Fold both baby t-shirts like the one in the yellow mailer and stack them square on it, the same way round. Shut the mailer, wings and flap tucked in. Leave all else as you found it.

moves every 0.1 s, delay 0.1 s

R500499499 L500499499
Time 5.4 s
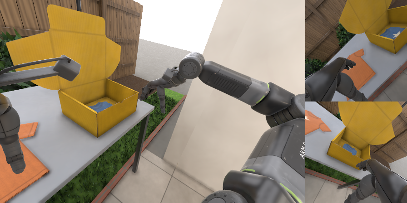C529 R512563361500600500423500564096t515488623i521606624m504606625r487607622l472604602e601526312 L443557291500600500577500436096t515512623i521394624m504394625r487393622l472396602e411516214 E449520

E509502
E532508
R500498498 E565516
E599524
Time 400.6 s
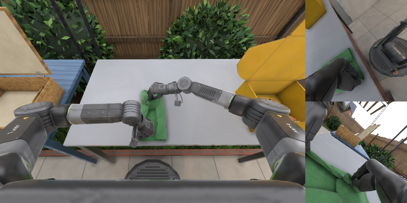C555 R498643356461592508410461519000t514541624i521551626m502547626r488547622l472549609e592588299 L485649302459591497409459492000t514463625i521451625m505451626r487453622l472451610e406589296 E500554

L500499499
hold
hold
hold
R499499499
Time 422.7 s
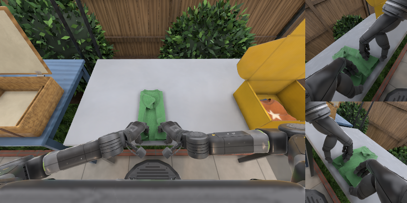C555 R513647301479598500459491591040t515519625i521575626m504574625r488575621l472576609e612591279 L489648301521598500459508409039t515480624i521426626m504426625r487425622l472424609e393609257 E500554

R499509501 L500509502
R499509501 L500509502
R499507501 L500507501
R500504501 L500504501
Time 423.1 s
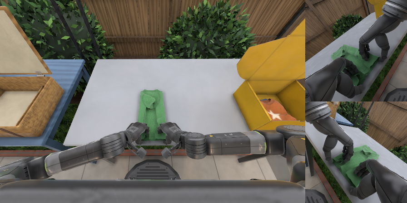C555 R513652302479598500459491591040t515519625i521575626m504574625r488575621l472576609e612593278 L489652302521598500459508409039t515480624i521426626m504427625r487425622l472424609e393610256 E500554

Lm499499501
Rm500501500
hold
R500502501t500503499i500495499m500497500r500497500l500497500 Lt500497500i500504500m500502501r500503500l501503500
R500502502t500505499i500493499m500495500r500495500l500494500 L500502501t500495500i500506500m500504500r500505500l501505500
R500502503t500505500 L500502502m500505500r500505500e499498502
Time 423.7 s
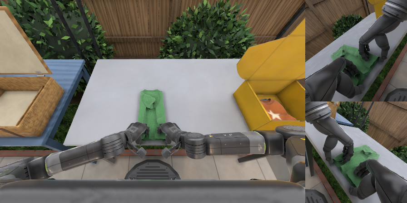C555 R513652302479598500459491591039t515520625i521574626m504574625r488575621l472576609e611593278 L489652302521598500459509409039t515481624i521427626m504427625r487426622l472424609e394610257 E500554

R500501503i500496500m500496500r500495500l500495500 L500502502t500495500i500506500m500505500r500505500l500505500e499498502
Rt500503500i500496500m500496500r500496500l500495500 L499502502t500496500i500506500m500504500r500505500l500505500e500499501
R501501502t500504500m500496500r500496500l500495500 L499502502t500496500i500506500m500504501r500505500l500505500e500500501
R501501502t500504500i500496500m500496501r500496500l500495500 L500502502t500496500i500506500m500504501r500505500l500505500e500500501
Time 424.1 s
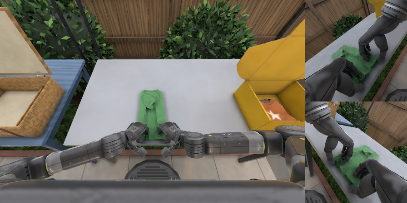C555 R513652303479598500459491591028t515525624i521567625m504568625r488569621l472569609e611593278 L490652303521598500459509409026t515475624i521434626m504432625r487432622l473431609e394610257 E500554

R501501502t500504500i500496500r500496500l500495500 L500502502t500495500i500506500m500504501r500505500l500505500e500500501
R500501502t500504500i500496500m500496500r500496500l500495500 L499503502t500495500i500506500m500505500r500505500l500505500e500500501
R500502503t500504500i500496500m500495500r500496500l500495500 L499503502t500495500i500506500m500505500r500505500l500505500e500500501
Rt500504500i500496500r500496500l500495500 L499503502t500495500i500507500m500505500r500505500l500505500e500500501
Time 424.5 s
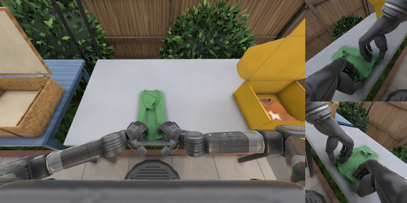C555 R513652304479598501459491591019t515529624i521562625m504564625r488564621l472562609e611593279 L490652304521598500459509409015t515470625i521442626m504438625r487437622l473437609e394610258 E500554

R501501502t500505500i500496500m500496500r500496500l500495500 L499503502t500495500i500507500m500504501r500505500l500505500e500500501
R501501502t500505500i500496500m500496500r500496500l500495500 L499503502t499495500i500507499m500504501r500505500l500505500e500500501
R501502503t499505500i500496500m500496500r500496500l500495500 L499503502t499494500i500507498m500504501r500505500l500505500
Rt499505500i500495500m500496501r500496500l500495500 L499503502t499493499m500505500r500505500l500505500
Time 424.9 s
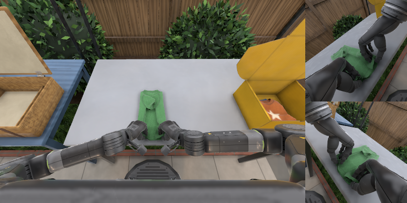C555 R512652305479598501459491591009t516534625i521557625m504559625r488559621l472556609e611593279 L490652305521598500459509409005t516466625i521448626m504443625r487443622l472443609e394610258 E500554

Rt499505500i500495500m500496501r500496500l500495500 Lt500493499m500505500r500505500l500506500
Rt500506500i500495500m500496501r500496500l501496500 Lt500494499i500502500m500501500r500506500
Rt500507499i500494499m500497500r500496500 Lt501482494i499508497m500503498r500506500
Rt500509499i500493498m499500500r500496500 Lt502470488i498515494m500506497
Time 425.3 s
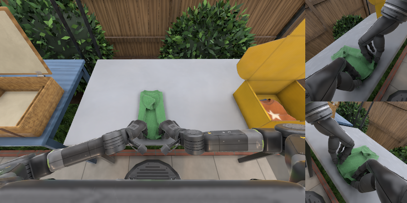C555 R512652305479598501459490590003t515537625i521554626m504556626r488555621l472551609e611593280 L490652305521598500459509409002t515465626i521450626m504447626r487448622l472449610e394610259 E500554

Rt501516495i499491497m500496498r500493500l500499500 Lt504462482i497520491m500509496
Rt503528488i498485494m500492496 Lr501505497
Rt504537481i498480491m501489495
Lt504462482r501504498
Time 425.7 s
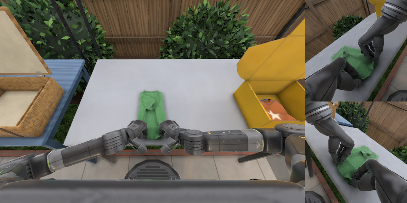C555 R512652305479598501459490590001t515538626i521553626m504555625r488550622l473549609e611593280 L490652305521598500459509409000t515464626i521450625m504447625r487452622l472451609e394610259 E500554

hold
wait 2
R501496501500501500500 L498497500501499500500
R501489501502501500500 L497490501502499500500
R501484502503500500500i500479491e503494503 L497485503503500500500
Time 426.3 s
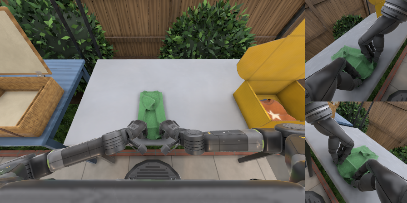C555 R513651305479598501459490591000t515539625i520553626m505555625r488547622l473549609e611593279 L490651305521598501460509409000t516463626i522450626m503447625r488455620l472451609e394610259 E500554

R501483503503500500500e502493504 L498483503504500500500
R500484505503500500500e502493504 L498484504504500500500
R500484505503500500500 L499483505503500500500
R500483507502500500500 L498483507
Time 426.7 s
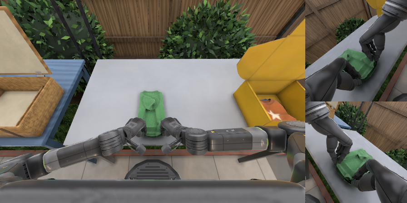C555 R513645306479598505459487590000t514539625i519553626m505555625r488547621l473549609e612590280 L489646306521598505460514409000t516463626i522450626m503447625r488456620l472451609e393608259 E500554

R500482509501500500500 L499482509501500500500
R499482511501500500500 L498482511501500500500
R499482512 L499482513501500500500
R499483515502500500500 L499483515502500500500
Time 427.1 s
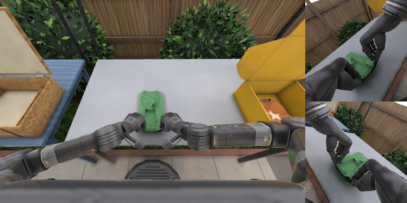C555 R513638310479597508459484590000t515539625i519553626m505555625r488547621l473549609e612587283 L488638310521597508460516410000t516463626i522450626m503447625r488456620l472451609e393607262 E500554

R499484517 L499484516
R499485518500500500500 L499485518500500500500e500491518
R499486519497500500500e498484513 L499486520498500500500
R499487522496500500500e498482514 L498487523496500500500
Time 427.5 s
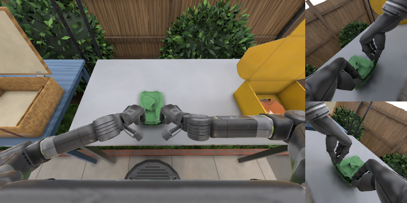C555 R512631317479597509459483590000t515539625i519553626m505555625r488547621l473549609e612583286 L488631316521597509460517410000t516463626i522450626m503447625r488456620l472451609e393604268 E500554

R498488525495500500500 L498488524494500500500
R498490526494500500500 L499489525494500500500
R499491526494500500500 L499491526494500500500
R499494526493500500500 L499494526493500500500
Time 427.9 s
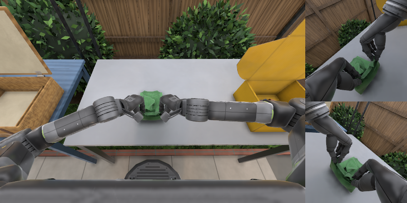C555 R512626326479598502459490591000t514539625i519553626m505555625r488547621l473549609e611576292 L487626326521598502460510409000t515463626i522450626m503447625r488456620l472451609e394600277 E500554

R499497526493500500500 L499497527493500500500
R499500526492500500500 L499500526492500500500
R499502526492500500500e490489513 L498502526492500500500
R499504526491500500500 L499503526492500499500
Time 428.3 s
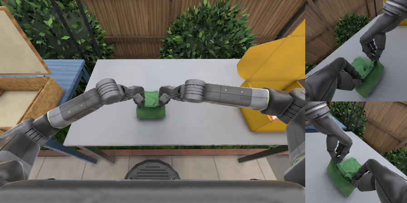C555 R511625337479597491459500591000t514539625i519553626m505554625r488547621l473549609e607572296 L487625337520598491459500409000t515463626i522450626m503448625r488456620l472451609e398597284 E500554

R500505525491500500500 L499505525491500499500
R500505523492500500500 L499506523491499500500
R500506521493500500500 L499506521492499500500
R500507519493500500500 L500508519493500500500
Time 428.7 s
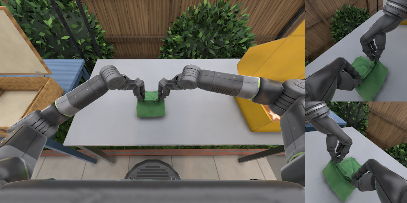C555 R511627347479595478459512590000t514539625i519552626m505554625r488547621l473549609e602569301 L486628347521595478460488409000t515463626i522450626m503448625r488456620l472451609e403594290 E500554

R500509519493500500500 L500510518493500500500
R499510517493500500500 L499511517493500500500
R500512515493500500500 L499511516494500500500m501508496
R500512514494500500500 L499512514494500500500
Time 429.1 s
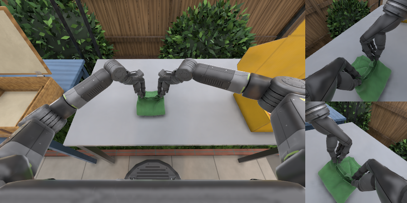C555 R511631354479593470459520589000t514539625i519552626m505554625r488547621l473549609e596570305 L486631354521593469460480411000t515463626i522450626m503448625r488456620l472451609e409593295 E500554

R500512513494500500500 L500512513494500501500
R500512512494500500500 L500512511495500501500
R500512510495500500500 L500511510495500500500
R500512509495501500500 L499512510495499500500
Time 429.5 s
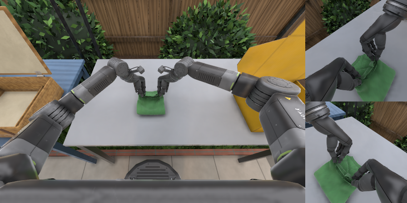C555 R511637361479589459459530586000t514539625i519552626m505554625r488547621l473549609e589573307 L486637360521589460459470414000t515463626i522450626m503448625r488456620l472451609e415593299 E500554

R500511508496501500500 L500511508496499500500
R500507505498500499500 L500507504497500500500
L500502501
R500499499500500500500
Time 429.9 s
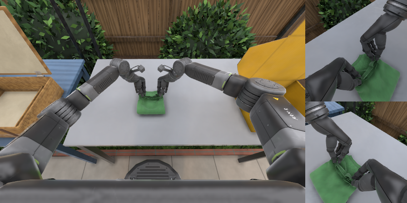C555 R511641364479586454459535584000t514539625i519552626m505554625r488547621l473549609e584575309 L486642363521586454460465415000t515463626i522450626m503448625r488456620l472451609e420593301 E500554

L500499499501500500500
L500499499
hold
hold
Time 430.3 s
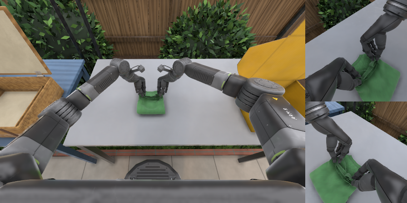C555 R511642364479586454459535584000t514539625i519552626m505554625r488547621l473549609e583575309 L486642364521586454460465416000t515463626i522450626m503448625r488456620l472451609e420593301 E500554

hold
R500498498 L500498498
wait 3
R500500501 L500500501
R500502502 L500502502
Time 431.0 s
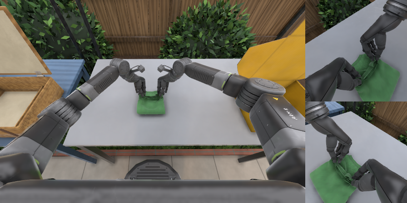C555 R511641364479586454459535584000t514539625i519552626m505554625r488547621l473549609e584575309 L486642364521586454460465415000t515463626i522450626m503448625r488456620l472451609e420593301 E500554

R499503503 L500502503
R500503503 L500502503
R500502503 L500502503
R500502503 L500502503
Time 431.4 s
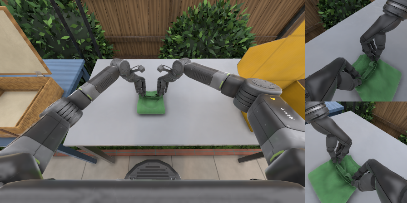C555 R511643365479586454459535584000t514539625i519552626m505554625r488547621l473549609e582576309 L486643365521586454460465416000t515463626i522450626m503448625r488456620l472451609e421593302 E500554

hold
hold
L500499499
hold
Rt505536482r500501500 Lt504463482
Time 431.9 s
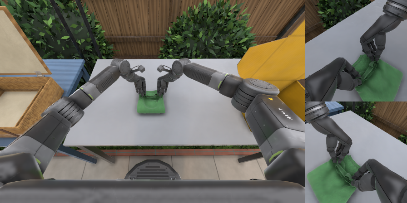C555 R511644366479586454459535584000t514539625i519552626m505554625r488547621l473549609e581577309 L486644366521586454460465416000t515463626i522450626m503448625r488456620l472451609e422592302 E500554

R500499499503500500500t504525489i500488495m500496498r499506501l499505501e503496500 L500499499503500500500t503474489i498511495m501502498r499494501l499495501
R500500499506500500500t502503497i501505500m499507500r499514501l498513501 L500500499506500500500t501495496i499495500m501491500r499487502l499488501
R500500499508500500500t501488499i502515499m499511500r500517501l499519500 L500500499508500500500t500511499i499488499m501486500r498477502l500481500
R500500499508500500500t501484499i501516499m499513500r500517500 L500500499508500500500t500514499i500483500m501487500r500483501
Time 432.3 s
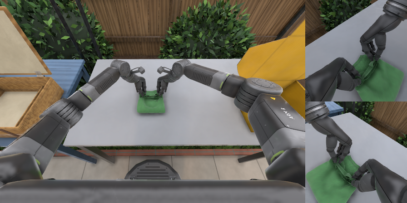C555 R511644367479589459459530586002t515539624i520555626m504558625r487555622l471557610e582576309 L486644366521589459460470414001t515461624i521447626m504443625r487448621l471443610e421593301 E500554

R500499500508500500500t500483500i501514499m500511500l501508499 L500499500508500500500t500516500i500483499m500490500r501491500l501493499
R500499500508500500500t500493500i500506500m500505500r500506499l501506499 L500499500509500500500t500507500i500491500r501494500l501495499
R500500500509500500500i500501500l501504500 L501499500510500500500m500498501
R500499501511500500500i500499500 L501499501510500500500t500499501e491502494
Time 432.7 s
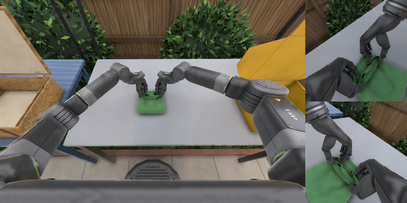C555 R511644367479593468459521589031t515523624i521570625m504570625r487569622l472569609e586576308 L486645367521593469460479411030t515476624i521430625m504431625r488434622l472432609e418595298 E500554

R499499501511500500500t500501500 L500499502511500500500i500501500
R500499502511500500500 L500499502511500500500
R499499502511500500500r500498500l500498500 L500499502511500500500
R499498503511500500500t500505500i500498500m500499500r500495500l500495500 L500499503511500500500
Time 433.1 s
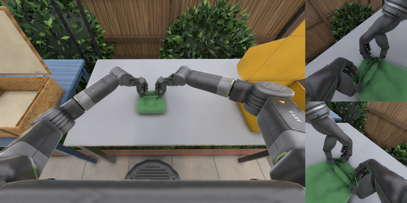C555 R511645369479596483459507591030t515524624i521569625m504569625r487570621l472572609e589576306 L487645369521596484459493409029t515475625i521431625m504431626r488431622l473429609e414597295 E500554

R500499504509500500500t500509498i500495499m500498499 L500500504508500500500
R500500505506500500500t500510498i500495499r500496500l500496500 L500500506506500500500
R500500507505500500500t499496500i500501500m500501500r500504500l500504500 L500499507505500500500
R500500508504500501500 L500500507505500500500
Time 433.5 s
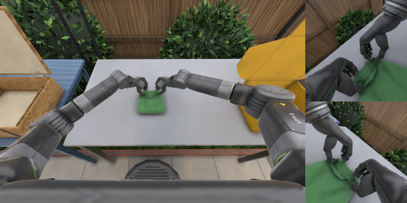C555 R511645372479598496459495591020t516532623i521565625m504568624r487565621l472567609e591578305 L486645372521598496459505409029t515475625i521431625m504431626r488431622l473429609e413599293 E500554

R500500508503500500500t500492502m500501501 L500500508
R500500508t500497501 L500501509
R500500510 L500500509
R500499510e493495505 L500499509
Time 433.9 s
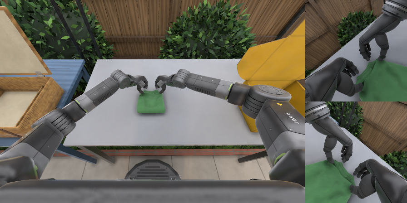C555 R510645375479598500459492591029t515525624i521568625m504569625r487570621l472572609e589579305 L486646375521598500459509409029t515475625i521431625m504431626r488431622l473429609e414599294 E500554

R500497509e494494505 L500497510
R501494510 L499494510
R502492509 L498492508
R503489507 L496489507
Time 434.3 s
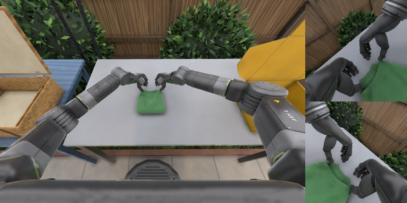C555 R511645380479598500459492591029t515525624i521568625m504569625r487570621l472572609e587577307 L486645380521598500459508409029t515475625i521431625m504431626r488431622l473429609e417597296 E500554

R504487506 L495487505
R506484505 L494484505
R507481503 L493481504
R508480502 L493480503
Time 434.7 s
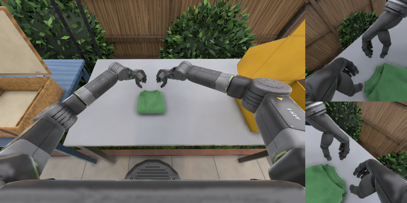C555 R513639383479598500459492591029t515525624i521568625m504569625r487570621l472572609e587574308 L484639383521598500459509409029t515475625i521431625m504431626r488431622l473429609e416595298 E500554

R505487501 L495487501
R501495499
hold
hold
R498499494499503499500t500495500i500506500m500506500r500505500l500505500 L494497497
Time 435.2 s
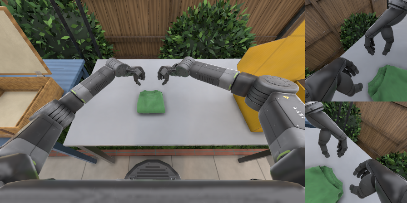C555 R514635384479598500459492591029t515525624i521568625m504569625r487570621l472572609e589572308 L482635384521598500459509409029t515475625i521431625m504431626r488431622l473429609e415593299 E500554

R496498490499505498500t500489500i500512500m500511500r500511500l500510500 L489496495500501501500
R495497487499506497500t500484500i500516500m500515500r500513500l500516500e500496501 L485496494499501501500
R495497487499507497500t500482500i500518500m500517500r500515501l500516499 L484497494499502501500
R494497488499508497500t500481500i500517500m500518500r500517500l501513497 L481496495499502502500
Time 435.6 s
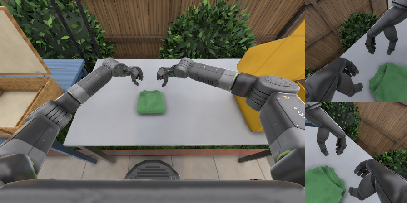C555 R513635381481598500463493593043t515518624i521576625m504576625r487577622l472579610e589571308 L479634383520598500459508409029t515475625i521431625m504431626r488431622l473429609e412592298 E500554

R494499487498508496500t500485500i500512500m500515500r500515500l500511496 L481496494499502502500
R494498487498508496500i500508500r500510499 L480495494499502502500
R493498486499509496500 L478496493499502502500
R492498486499509496500 L478495493499502501500
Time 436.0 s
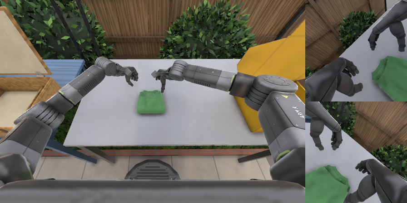C555 R511634376486599499474497596085t515497625i521596625m504597625r487596622l473596607e588572308 L472633381518598498456506410029t515475625i521431625m504431626r488431622l473429609e406591296 E500554

R492499486499510496500 L478495493499502501500
R491499485499511497500 L479495493499502502500
R490500484499511498500 L480496493498502502500e487492496
R489502484500511499500e487503504 L482496494499502502500
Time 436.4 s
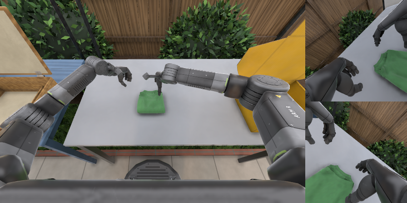C555 R508634370492600500490499600089t515495625i521599625m504599625r487599621l472598606e584573310 L461632378515599496453503412029t515475625i521431625m504431626r488431622l473429609e400589293 E500554

R488503483500511499500 L484496495499502501500
R488503484500511498500 L486495495499501501500
R489505484500512498500 L486496495499501501500
R490505486500511499500
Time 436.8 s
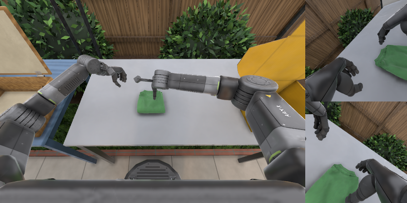C555 R503635364493600501506500600089t515495625i521599625m504599625r487599621l472598606e579575311 L454630376513599494451501413029t515475625i521431625m504431626r488431622l473429609e396586291 E500554

R491505488500511499500 L498499498
R493506490500510499500
R494507492500510499500
R496507495500510499500
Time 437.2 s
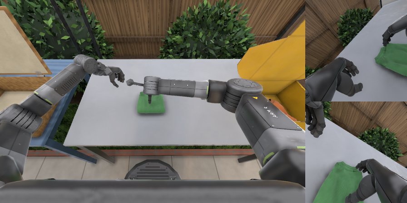C555 R499638359495600502522499597089t515495625i521599625m504599625r487599621l472598606e572579311 L452630375513599493450500413029t515475625i521431625m504431626r488431622l473429609e395586290 E500554

R498508496500508499500
R500511498500505499500
R501515499
R501519499e496506498
